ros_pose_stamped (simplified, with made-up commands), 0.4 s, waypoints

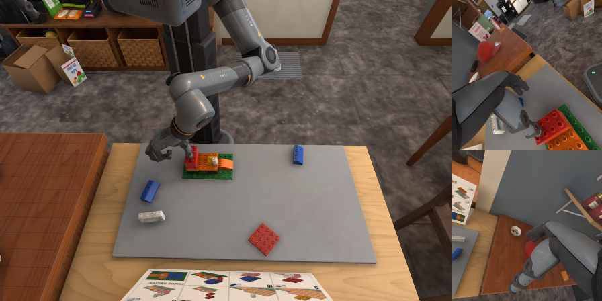R 522 37 477, 0 0 -100, 100 0 0, 96, tips 17 -13 122, 29 106 123, 6 107 125, -18 107 121. L 444 283 97, 1 7 -100, -41 91 6, 80, tips 16 4 123, 28 -93 125, 6 -93 124, -13 -40 66. Base. Camera 767 634 743, -51 -27 -81, -45 89 -2
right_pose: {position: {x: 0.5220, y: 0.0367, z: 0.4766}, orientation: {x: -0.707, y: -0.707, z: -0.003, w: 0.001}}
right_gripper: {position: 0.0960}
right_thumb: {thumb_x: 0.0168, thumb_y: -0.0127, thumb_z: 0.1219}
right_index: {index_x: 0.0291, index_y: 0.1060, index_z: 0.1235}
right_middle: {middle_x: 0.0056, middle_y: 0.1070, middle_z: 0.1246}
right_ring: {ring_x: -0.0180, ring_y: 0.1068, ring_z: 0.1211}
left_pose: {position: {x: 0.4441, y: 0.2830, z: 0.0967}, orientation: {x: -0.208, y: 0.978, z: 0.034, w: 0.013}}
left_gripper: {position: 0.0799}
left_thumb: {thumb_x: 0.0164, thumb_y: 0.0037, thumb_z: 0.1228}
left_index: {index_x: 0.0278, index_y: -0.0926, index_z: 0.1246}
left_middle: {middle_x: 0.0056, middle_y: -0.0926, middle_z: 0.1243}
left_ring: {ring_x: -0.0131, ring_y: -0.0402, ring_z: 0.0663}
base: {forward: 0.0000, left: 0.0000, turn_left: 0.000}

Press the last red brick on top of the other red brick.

right_pose: {position: {x: 0.5256, y: 0.0430, z: 0.4766}, orientation: {x: -0.707, y: -0.707, z: 0.000, w: 0.000}}
left_pose: {position: {x: 0.4414, y: 0.2884, z: 0.0927}, orientation: {x: -0.203, y: 0.979, z: -0.001, w: 0.010}}
left_gripper: {position: 0.0595}
left_thumb: {thumb_x: 0.0179, thumb_y: -0.0061, thumb_z: 0.1239}
left_middle: {middle_x: 0.0056, middle_y: -0.0924, middle_z: 0.1241}
left_ring: {ring_x: -0.0132, ring_y: -0.0402, ring_z: 0.0664}
base: {forward: 0.0000, left: 0.0000, turn_left: 0.002}
